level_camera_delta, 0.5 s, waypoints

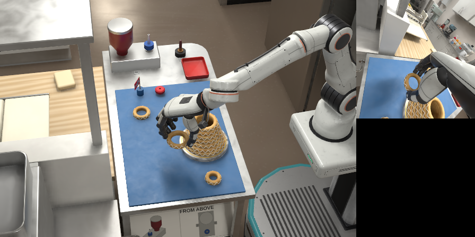R 15 1311 1204, -3 100 0, -90 -3 44, 66, tips 21 21 177, 29 108 178, 5 108 178, -18 102 173, -39 105 155. Base. Camera 2384, 1 71 70, 100 -1 0

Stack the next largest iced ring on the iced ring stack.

R582481582501500499485t501520498i500489499m500493499r500500500l500500500 B500500500
